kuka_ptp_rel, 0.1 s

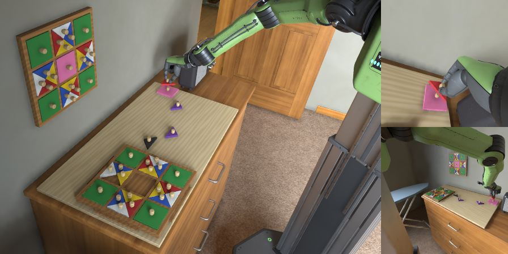R joints -38 66 64 -27 120, 224 -753 85, 15 -21 -97, 24 -94 24, 3, tips 15 33 125, 16 58 126, 6 44 72, -10 40 64. Torso joints 877. Base. Camera 918 288 802, -50 -61 -61, -82 56 11

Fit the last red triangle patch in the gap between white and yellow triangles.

PTP_REL {A1 1.96, A2 -0.96, A3 0.88, A4 -4.27, A5 0.84}
GRIP(0.0)
